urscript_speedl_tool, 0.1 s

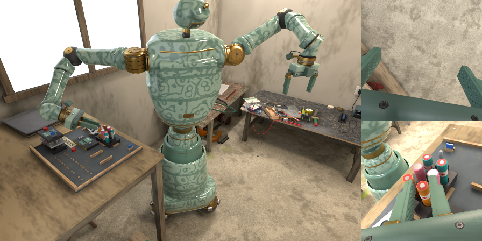R -402 534 871, 91 42 5, 5 0 -100, 21. L 522 377 912, 0 100 0, 98 0 20, 110. Base. Camera 629, 0 50 86, 100 0 0

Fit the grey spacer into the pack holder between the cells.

speedl(in_tool([0.040, 0.002, -0.031, 0.00, 0.00, 0.00]), a=5) # right
rq_move(207) # right
speedl(in_tool([0.000, 0.000, 0.000, 0.00, 0.00, 0.00]), a=5) # left
rq_move(0) # left
set_base([0.000, 0.000, 0.00])
